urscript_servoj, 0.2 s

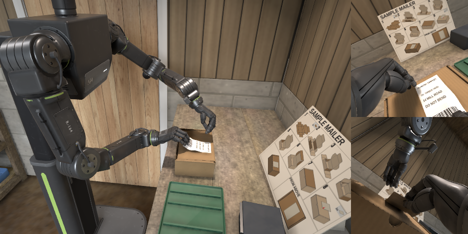R joints 9 7 -71 82 -93 -71 109, 437 54 925, 89 4 -46, 46 -5 88, 0, tips 12 34 104, 17 42 105, 4 44 104, -10 41 102, -23 40 92. L joints 38 40 -61 107 27 -58 71, 517 92 950, 1 -34 -94, -100 -3 0, 0, tips 11 -48 99, 17 -38 104, 2 -41 104, -11 -42 102, -23 -44 92. Torso joints 850. Base. Camera 465 -686 1440, -9 87 -48, 99 11 2
servoj([0.1607, 0.1216, -1.2440, 1.4303, -1.6229, -1.2469, 1.9099]) # right
rq_move(255) # right
set_thumb([0.012, 0.034, 0.104]) # right
set_index([0.017, 0.042, 0.105]) # right
set_middle([0.004, 0.044, 0.104]) # right
set_ring([-0.010, 0.041, 0.102]) # right
set_little([-0.023, 0.040, 0.092]) # right
servoj([0.6580, 0.7045, -1.0627, 1.8712, 0.4638, -1.0131, 1.2396]) # left
rq_move(255) # left
set_thumb([0.011, -0.048, 0.099]) # left
set_index([0.017, -0.038, 0.104]) # left
set_middle([0.002, -0.041, 0.104]) # left
set_ring([-0.011, -0.042, 0.102]) # left
set_little([-0.023, -0.044, 0.092]) # left
set_torso([0.850])
set_base([0.000, 0.000, 0.0000])

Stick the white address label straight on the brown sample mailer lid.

servoj([0.1608, 0.1221, -1.2435, 1.4303, -1.6227, -1.2469, 1.9111]) # right
set_thumb([0.015, 0.045, 0.100]) # right
set_index([0.016, 0.032, 0.101]) # right
set_middle([0.004, 0.038, 0.101]) # right
set_ring([-0.010, 0.040, 0.101]) # right
servoj([0.6545, 0.5956, -1.0977, 1.8109, 0.3625, -1.0719, 1.2678]) # left
rq_move(254) # left
set_thumb([0.018, -0.071, 0.081]) # left
set_index([0.016, -0.021, 0.093]) # left
set_middle([0.004, -0.032, 0.099]) # left
set_ring([-0.011, -0.043, 0.102]) # left
set_base([0.000, 0.000, -0.0001])
